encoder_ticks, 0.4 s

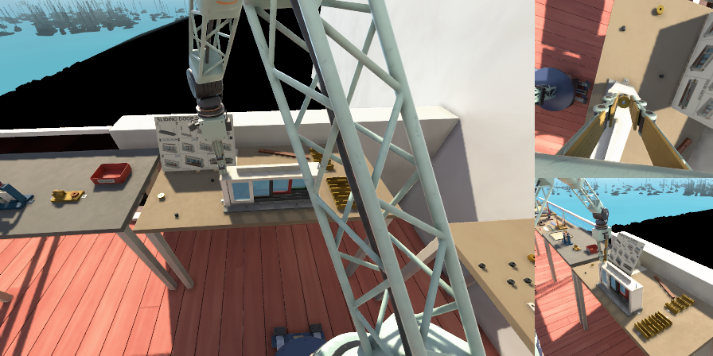R joints -27 37 99 0 44 -72, 728 351 226, 0 0 -100, 99 16 0, 28. Torso joints 149. Base. Camera 62 205 783, 72 -5 -69, -7 -100 0
1743,2465,3178,2046,2551,1227,28,149,0,0,2048

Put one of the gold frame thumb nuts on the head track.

1744,2469,3182,2046,2542,1227,0,149,0,0,2048
